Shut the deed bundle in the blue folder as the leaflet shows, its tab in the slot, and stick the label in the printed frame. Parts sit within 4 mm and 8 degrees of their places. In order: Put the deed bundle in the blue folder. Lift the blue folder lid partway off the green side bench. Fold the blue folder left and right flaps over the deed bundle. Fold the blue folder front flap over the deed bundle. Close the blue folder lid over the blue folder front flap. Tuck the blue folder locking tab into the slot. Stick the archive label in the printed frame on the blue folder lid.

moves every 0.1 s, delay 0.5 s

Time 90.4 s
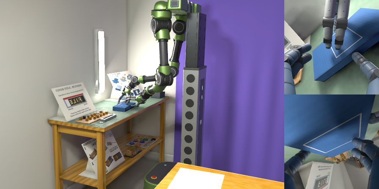C510 R458638894474574439575476439082t500449645i512548647m488548647e565569896 L474635880415533541552567554080t500550646i512452647m488452647e539568774

Rt500502500 L497491506484515480500
R500499500500499501500t500499500 L492492510483517478500
Rt500497500 L489493512483516478500t500502500
Rt500495500i500499500 L489496511485515480500t500502500
Rt500493500 L489499510487512483500t500502500
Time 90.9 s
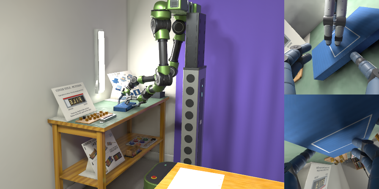C510 R458639895476575438578476442071t500460646i512548647m488548647e564569896 L476634880418541540556567549077t500547646i512452647m488452647e540568773

R501500500t500493500 L491503507490509487500
L494507504t500501500
L496509502
R502500499 L496508501
L496507501
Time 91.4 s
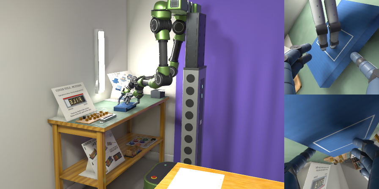C510 R457639895476574437579477443076t500456646i512549646m488548647e564569896 L473633884447573542584552516079t500548646i512452647m488452647e536570787

L495505501
L495504501
Lt500501500
L497503501
hold
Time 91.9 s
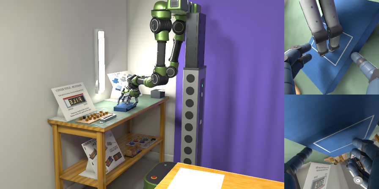C510 R458639895476574437579477443080t500451646i512548646m488548647e564569896 L471635885453579540588547510079t500549645i512452647m488452647e532570793

hold
hold
R502499498500499499500
R503499496500499498500i500500501 L500500501t500499501
R503498496500500498500 L500498501
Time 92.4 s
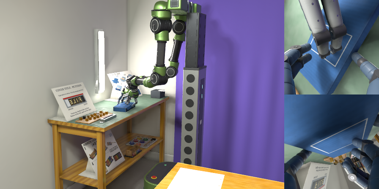C510 R458639895476574437579477443080t500451646i512548646m488548647e564569896 L470637886454579540588547509080t500550645i512452647m488452647e532570794

R502498497499501498500 L500497501
R502499498499502498500i500500499 L499495501
R501499498 L499495501
Rt500502500
Rt500503500 Lt500498500
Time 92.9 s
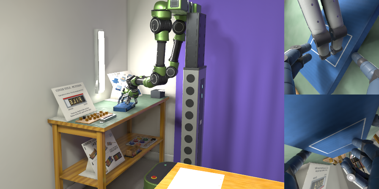C510 R458639894478575437578475443081t500450646i512548647m488548647e564569896 L470637886454579540588547509080t500549646i512452647m488452647e531570794

R502500499t500504500 L499499501
L498499501t500497500
R503500499t500505500 L497500501
L497500501
Rt500506500 L497500502t500496500
